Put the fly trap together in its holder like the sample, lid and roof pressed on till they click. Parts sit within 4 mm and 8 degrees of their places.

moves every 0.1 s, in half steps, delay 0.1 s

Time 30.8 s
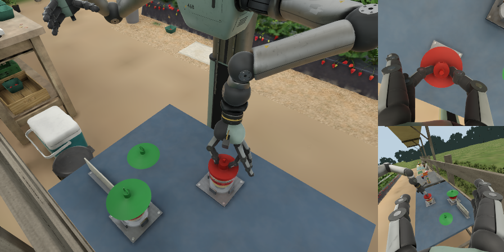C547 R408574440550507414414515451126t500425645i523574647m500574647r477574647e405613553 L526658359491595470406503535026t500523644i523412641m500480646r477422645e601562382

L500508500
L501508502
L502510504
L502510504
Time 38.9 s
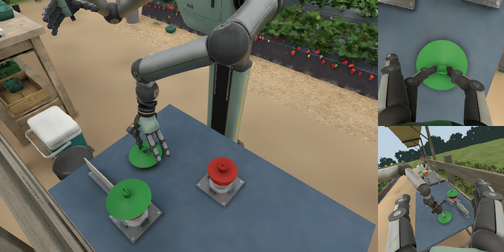C547 R408574440550507414414515451126t500425645i523574647m500574647r477574647e405612554 L457676390485595473417503555015t500519644i523411640m500486646r477410639e525571384

L583444464500506500500r500507504e589458467
L586444462500506500500r500507504e592458472
L584446463500506500500i500498499r500507504e597462479
L586446462500508500500e603468485
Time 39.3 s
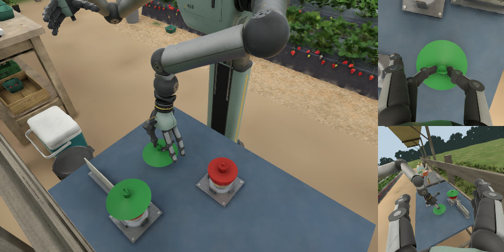C547 R408574440550507414414515451126t500425645i523574647m500574647r477574647e405613554 L474664382484595473419503558015t500519644i523415643m500486646r477418643e544562377

L589450463500508500500r500504502e606476492
L589450463500508500500e608478500
L588452461500508500500
L590454460500508500500
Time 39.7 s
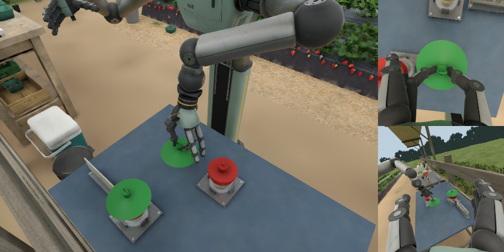C547 R408574440550507414414515451126t500425645i523574647m500574647r477574647e405612554 L493653373482595474423502563015t500519644i523412641m500486646r477422645e569555375

L592458461502506499500
L591464462499506498500
L592472461499504498500
L589482463500504500500
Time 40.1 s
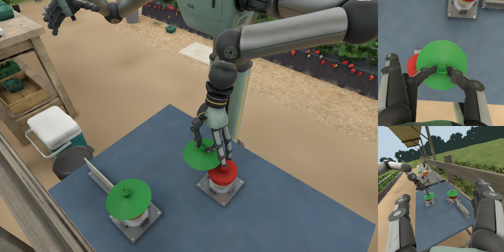C547 R408574440550507414414515451126t500425645i523574647m500574647r477574647e405612554 L513645364481595475426503567015t500519644i523412640m500486646r477422645e595556380

L572500469500502500500
L548516479
L524514490
hold
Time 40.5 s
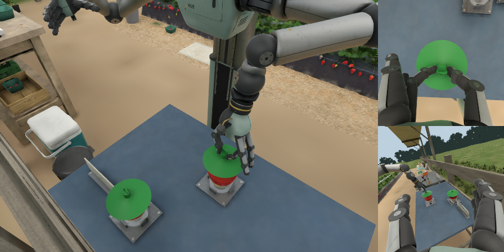C547 R409574440550507414414514451126t500425645i523574647m500574647r477574647e405612554 L526646358480595476427502568015t500519644i523412640m500486646r477422645e611562387

L499498503
hold
hold
hold
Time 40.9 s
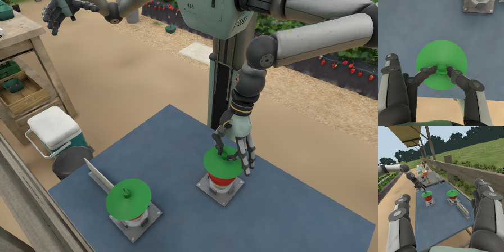C547 R408574440550507414414515451126t500425645i523574647m500574647r477574647e405612553 L526646358481595475427503568015t500519644i523412640m500486646r477422645e612562387

hold
hold
L500498504
hold
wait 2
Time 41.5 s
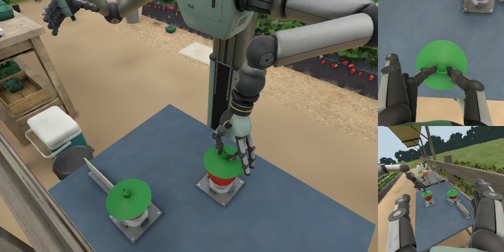C547 R408574440550507414414515451126t500425645i523574647m500574647r477574647e405612553 L526646358481595475427503568015t500519644i523412640m500486646r477422645e611562387

L501500502
L501504502
L503508501502500499500
L503510501
L501510502
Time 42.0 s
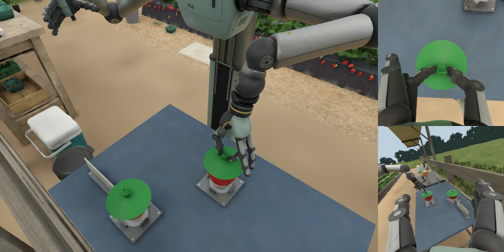C547 R408574440550507414414515451126t500425645i523574647m500574647r477574647e405612554 L526648358481595476427502568015t500519644i523412640m500486646r477422645e611562387

L501510502
L501510502
L501510502
L501508502
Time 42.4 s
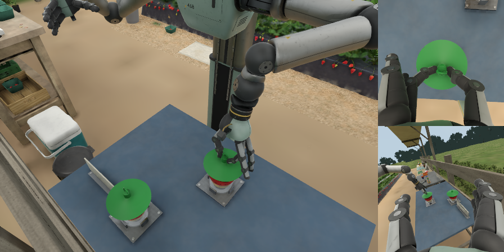C547 R408574440550507414414515451126t500425645i523574647m500574647r477574647e405612554 L526650358481595476427502568015t500519644i523412640m500486646r477422645e611563386

L501508502
L502510504
L502510504
L502510504
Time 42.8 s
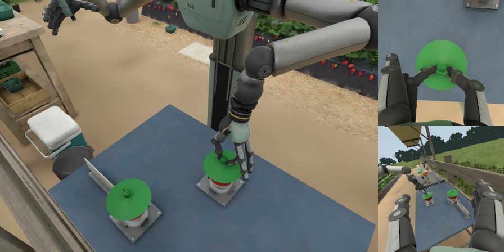C547 R408574440550507414414515451126t500425645i523574647m500574647r477574647e405612554 L526652358481595476427502568015t500519644i523412640m500486646r477422645e610563386

L503516501
L503520501
L504522503e491496496
L505526502
